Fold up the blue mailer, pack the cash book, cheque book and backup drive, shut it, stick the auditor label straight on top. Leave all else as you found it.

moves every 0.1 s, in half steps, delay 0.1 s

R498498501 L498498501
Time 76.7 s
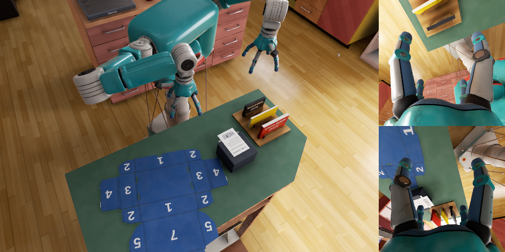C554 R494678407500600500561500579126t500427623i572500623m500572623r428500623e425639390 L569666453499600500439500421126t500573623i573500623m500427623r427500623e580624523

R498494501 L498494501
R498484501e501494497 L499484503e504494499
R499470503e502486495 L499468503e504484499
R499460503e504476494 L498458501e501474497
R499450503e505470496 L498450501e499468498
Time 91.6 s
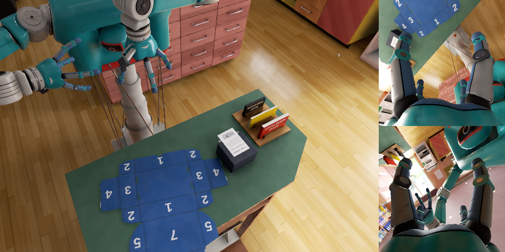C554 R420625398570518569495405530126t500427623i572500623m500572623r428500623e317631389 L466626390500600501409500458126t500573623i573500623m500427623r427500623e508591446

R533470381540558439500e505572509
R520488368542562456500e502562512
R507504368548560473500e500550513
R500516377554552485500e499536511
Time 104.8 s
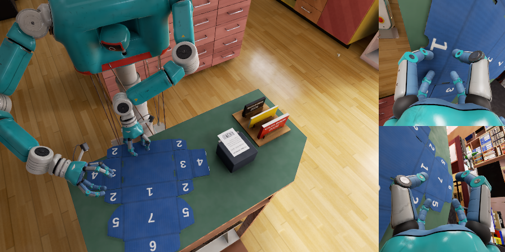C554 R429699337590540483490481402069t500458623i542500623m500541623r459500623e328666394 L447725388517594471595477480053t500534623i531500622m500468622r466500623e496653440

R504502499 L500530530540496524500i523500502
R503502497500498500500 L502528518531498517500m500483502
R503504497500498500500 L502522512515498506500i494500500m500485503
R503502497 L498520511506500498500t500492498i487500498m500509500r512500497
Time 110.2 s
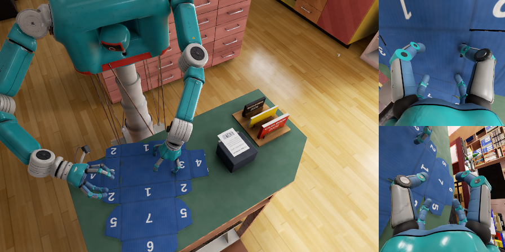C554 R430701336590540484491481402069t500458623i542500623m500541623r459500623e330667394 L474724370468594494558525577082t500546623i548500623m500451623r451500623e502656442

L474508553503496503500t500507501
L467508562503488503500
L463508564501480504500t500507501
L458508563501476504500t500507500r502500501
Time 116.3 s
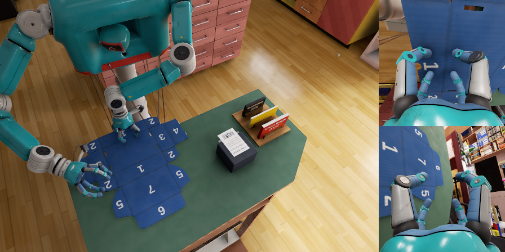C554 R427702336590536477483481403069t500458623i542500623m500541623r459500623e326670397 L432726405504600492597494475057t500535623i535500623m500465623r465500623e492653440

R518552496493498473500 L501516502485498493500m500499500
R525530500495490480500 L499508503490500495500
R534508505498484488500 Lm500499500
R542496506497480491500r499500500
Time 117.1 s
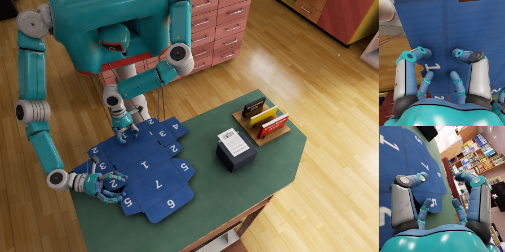C554 R441712338599511495497479402069t500458623i542500623m500541623r459500623e354685401 L432729405510598482596485475057t500535623i535500623m500465623r465500623e490654440

hold
hold
hold
Rr499500500
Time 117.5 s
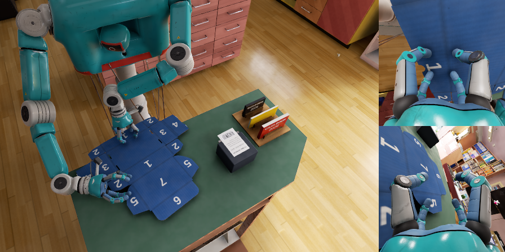C554 R444712338600509500502479402069t500458623i542500623m500541623r458500624e359683399 L432729405510598482596485475057t500535623i535500623m500465623r465500623e490654440

hold
R499498503
hold
Rr499500499
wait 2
R466498495500514506500r498500500
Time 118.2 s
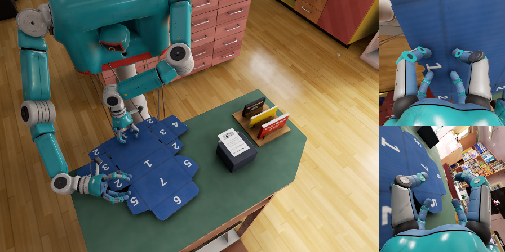C554 R444712338600509500502479402069t500458623i542500623m500541623r459500623e358683399 L432729405510598482596485475057t500535623i535500623m500465623r465500623e490654440

R433498489502526512500
R415498487500532513500r498500500e395510532
R427496489499530511500r500500501
R456498496501518508500r501500500
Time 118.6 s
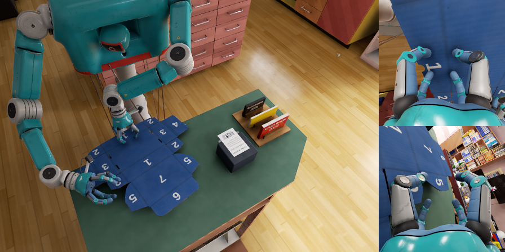C554 R430712335597517482485479403069t500458623i542500623m500541623r457500623e343686404 L432729405510598482596485475057t500535623i535500623m500465623r465500623e490654440

Rr501500500
hold
R500498500
Lt500504500i505500500m500496500r496500500
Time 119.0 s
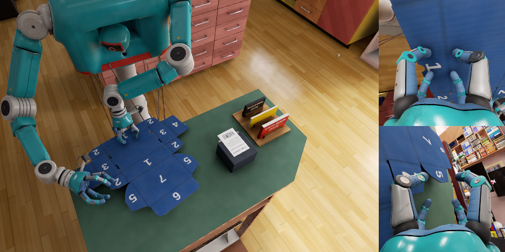C554 R427713335595519477481479404069t500458623i542500623m500541623r458500623e336686406 L432729405510598482596486475057t500535623i535500624m500465623r465500623e490654440

R495490498 L500492500508500504500t500512500i515500499m500488500r487500500
R490484495 L502486499516500509500t500513500i518500499m500487500r487500500
R490474497 L502478499518500511500i517500499
R496468499 L506472498515498512500i512500499
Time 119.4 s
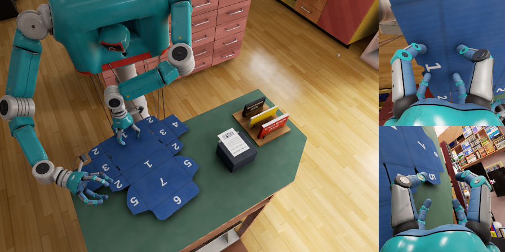C554 R425711334595519477481479404069t500458623i542500623m500541623r458500623e335685406 L432727405506599490596492474079t500547623i549500623m500454623r454500623e491654440

R498476501 L533468491504494518500i504500500
L562468485493492523500i496500500e598488513
R501496502 L580472481486490528500i493500501
L582478480486488528500
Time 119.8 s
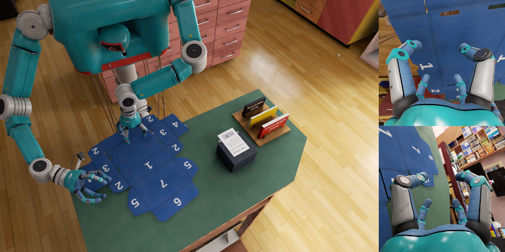C554 R425707334595519477481479404069t500458623i542500623m500541623r458500623e333683405 L441721402492599490598506479084t500549623i553500623m500452623r452500623e503652441

L580486481486488528500
L576490482486490526500
L549494489491492516500
L516496497
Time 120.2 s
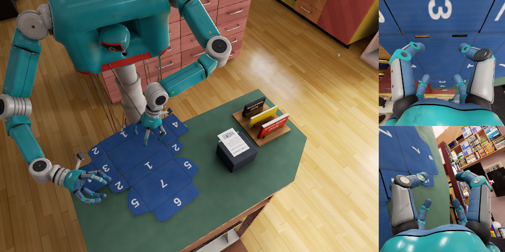C554 R425707334595519477481479404069t500458623i542500623m500541623r458500623e333683405 L457719397474594479596523486084t500549623i549500623m500452623r452500623e526654451

L497498499500500500500
hold
hold
hold
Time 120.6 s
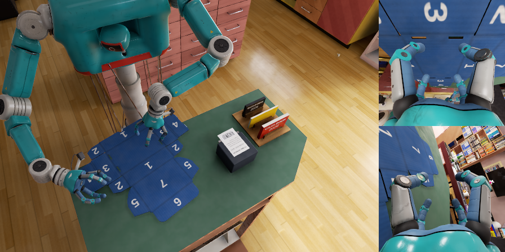C554 R425707334595519477481479404069t500458623i542500623m500541623r458500623e333683405 L458719397473594479596524486084t500549623i549500623m500451623r452500623e527654453

hold
hold
L498498501
hold
hold
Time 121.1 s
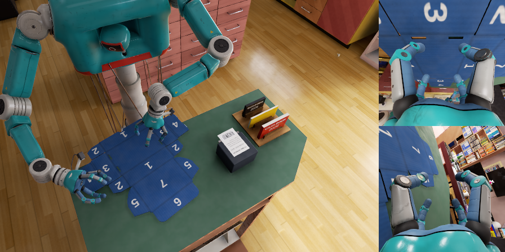C554 R425707334595519477481479404069t500458623i542500623m500541623r458500623e333683405 L457719397473594479596524486084t500549623i549500623m500451623r452500623e527654452

L499498503
hold
R498498501 L499504503
R494500502500502500500 L500516500
R490502501 L500524500500498500500
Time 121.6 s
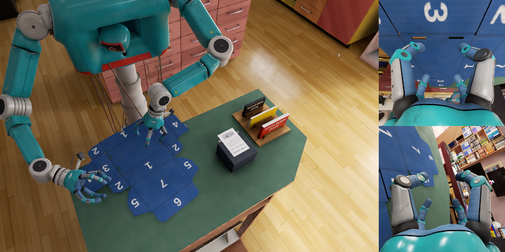C554 R425707334595519477481479404069t500458623i542500623m500541623r458500623e333683405 L457719397474594479596524486084t500549623i549500623m500451623r452500623e527654452

R488502502500502500500 L498522501
R490502501500502500500 L499518503
R490502501499504498500 L501512502
R490502501 L502510499500504500500
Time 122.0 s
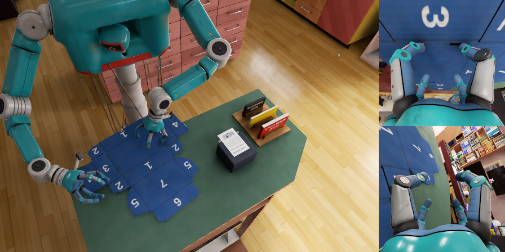C554 R423708334595519475479479404069t500458623i542500623m500541623r458500623e332684406 L457724397474594479596524487084t500549623i549500623m500452623r452500623e526657453

R490504501500502500500 L504510492498512501500
R494504500 L506510485498516501500
R497500499 L503508484498520501500
R499498498 L503508484498520501500i502500501
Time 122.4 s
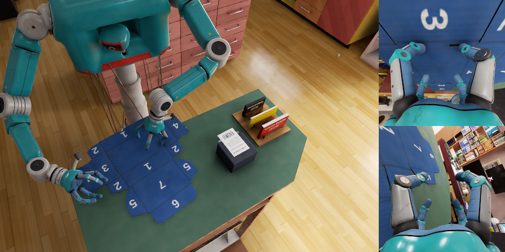C554 R421709334595519474478479405069t500458623i542500623m500541623r458500623e331685408 L457724396472594481595524480084t500548623i548500623m500451623r452500623e525657452

L503508484498518501500
L502508489498514501500
L502508493498510501500
L502508495498506501500
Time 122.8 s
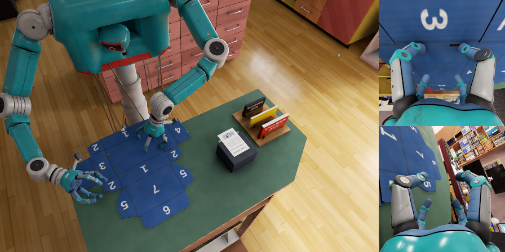C554 R421709334595519474478479405069t500458623i542500623m500541623r458500623e331685408 L457724393470594485592524469084t500548623i547500623m500451623r452500623e523656451

Li503500500
hold
hold
Li504500501
hold
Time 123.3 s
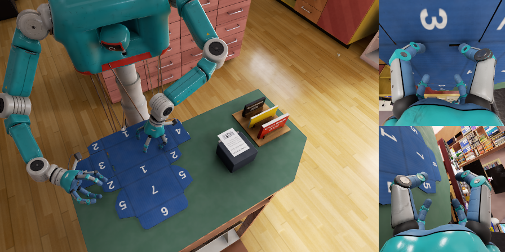C554 R421709334595519474478479405069t500458623i542500623m500541623r458500623e331685407 L457724393470594485591524467084t500548623i548500623m500451623r452500623e523656451

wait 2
L502488499
L502470499
R500498500 L500470500i501500500
Li498500499
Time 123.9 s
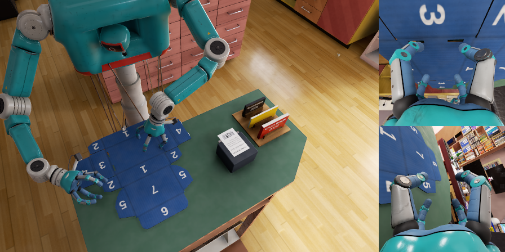C554 R421709333595519474478479405069t500458623i542500623m500541623r458500623e331685407 L458721392469594485591524467084t500549623i551500624m500451623r452500623e524655450

hold
hold
hold
hold
L501496502
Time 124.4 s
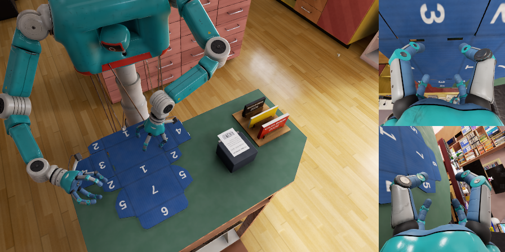C554 R421709333595519474478479405069t500458623i542500623m500541623r458500623e331685407 L458720393469594485591525467084t500549623i549500623m500451623r452500623e524654451

hold
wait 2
L469502519504498488500t500492500i491500500m500508500r508500500
L436508535508496474500t500488500i488500500m500512500r512500500
L419510541509496470500t500489500i488500500m500512500r512500500
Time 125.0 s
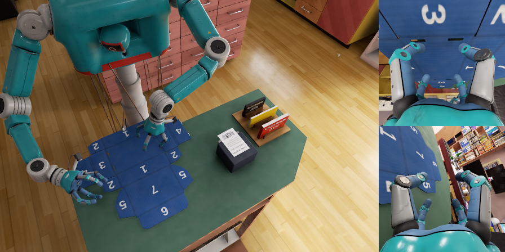C554 R421709333595519474478479405069t500458623i542500623m500541623r458500623e331685407 L456720394472595486592522467081t500547623i547500623m500453623r453500623e523654449

L423508539511494471500t500496499i494500499m500506499r506500499e410486461
L425510541511494471500t500486497i479500495m500521495r521500495
R503500501 L429512539507496472500t500497499i496500499m500505499r505500499
R518512502500498500500 L452522527496498476500t500487497i484500496m500517495r517500495
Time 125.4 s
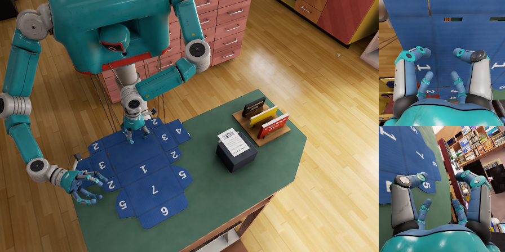C554 R421709333595519474478479405069t500458623i542500623m500541623r458500623e331684407 L440723403495600493596503472055t500535622i533500622m500467622r467500622e503651441

R530520502 L483532512483498482500t500504501i507500502m500492502r492500502
R527514503500498500500 L499528503476500487500t500505502
R513502502 L499516503477500489500i511500503
R517498505 L497508503482500489500
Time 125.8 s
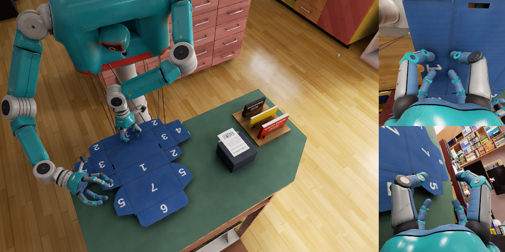C554 R426713334595519475479480404069t500458623i542500623m500541623r458500623e336686407 L434729406509598484596487474048t500531622i530500622m500470622r471500622e493653440

R530498509500498500500 L499504503487500494500t500503501i502500501r496500501
R541496509499490496500
R542496506499484492500
R542496506499480492500 Lt500502500r499500500
